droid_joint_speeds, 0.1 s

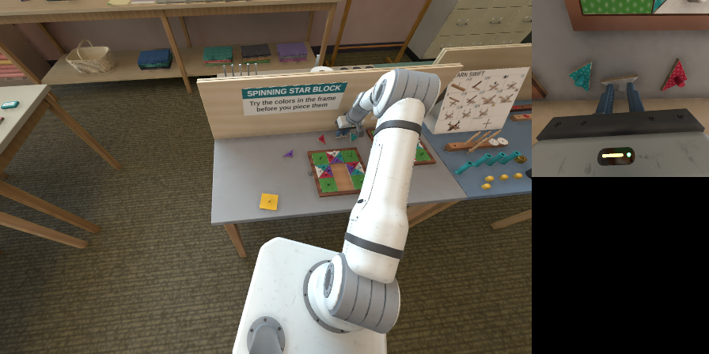R joints 3 58 76 13 33 -39, 763 -6 25, 23 11 -97, -43 90 0, 22. Torso joints 539. Base. Camera -9 168 736, 52 14 -84, 25 -97 0

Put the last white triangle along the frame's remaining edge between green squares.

[0.00, 0.00, 0.00, 0.00, 0.00, 0.00, 1.00, 0.000, 0.000, 0.000, 0.00]
